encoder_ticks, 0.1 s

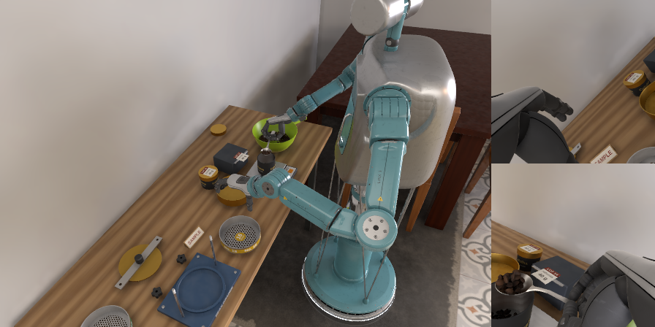R joints 11 45 -48 111 -4 -34 83, 429 -150 124, 24 47 -85, 97 -7 24, 0, tips 18 37 106, 19 55 109, 6 34 92. L joints -3 60 -4 119 50 -43 11, 452 329 248, 28 -10 -95, -90 32 -30, 96, tips 15 12 123, 21 -106 124, 4 -106 125. Torso joints 442. Base. Camera 189 1081 1076, 21 -73 -65, -97 -23 -6
2175,2565,1505,3312,1999,1666,2997,0,18,37,106,19,55,109,6,34,92,2014,2726,2007,3404,2620,1562,2168,96,15,12,123,21,-106,124,4,-106,125,442,0,0,2048

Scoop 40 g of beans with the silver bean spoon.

2221,2545,1455,3369,1936,1500,2886,0,18,39,105,19,52,107,6,34,92,2013,2726,2007,3404,2620,1563,2168,96,15,12,123,21,-106,124,4,-106,125,442,0,0,2048
